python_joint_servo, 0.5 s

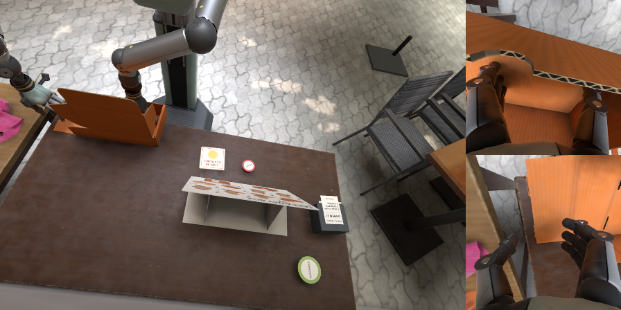R joints 95 49 -123 85 -58 12 34, 554 -347 60, 0 12 -99, -5 99 12, 71, tips 0 -50 145, 23 39 146, 0 39 146, -23 39 146. L joints 85 3 -115 88 -64 -14 97, 493 -29 19, 17 1 -99, -20 98 -3, 126, tips 0 77 144, 23 -75 146, 0 -74 147, -23 -74 147. Torso joints 756. Base. Camera 1052 326 883, -48 9 -87, -12 98 16
right.servo_j([1.667, 0.859, -2.138, 1.483, -1.011, 0.203, 0.595])
right.gripper.move(0.071)
right.move_thumb(0.000, -0.050, 0.145)
right.move_index(0.023, 0.039, 0.146)
right.move_middle(0.000, 0.039, 0.146)
right.move_ring(-0.023, 0.039, 0.146)
left.servo_j([1.484, 0.048, -2.001, 1.542, -1.125, -0.245, 1.696])
left.gripper.move(0.126)
left.move_thumb(0.000, 0.077, 0.144)
left.move_index(0.023, -0.075, 0.146)
left.move_middle(0.000, -0.074, 0.147)
left.move_ring(-0.023, -0.074, 0.147)
torso.move(0.756)
base.move(0.000, 0.000, 0.000)

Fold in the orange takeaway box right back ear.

right.servo_j([1.594, 0.748, -2.118, 1.164, -0.972, 0.426, 0.460])
right.gripper.move(0.053)
right.move_thumb(0.000, -0.039, 0.145)
right.move_index(0.023, 0.033, 0.146)
right.move_middle(0.000, 0.033, 0.146)
right.move_ring(-0.023, 0.033, 0.146)
left.servo_j([1.471, 0.056, -2.011, 1.543, -1.101, -0.262, 1.688])
left.gripper.move(0.118)
left.move_thumb(0.000, 0.067, 0.148)
left.move_index(0.023, -0.070, 0.148)
left.move_ring(-0.023, -0.073, 0.147)
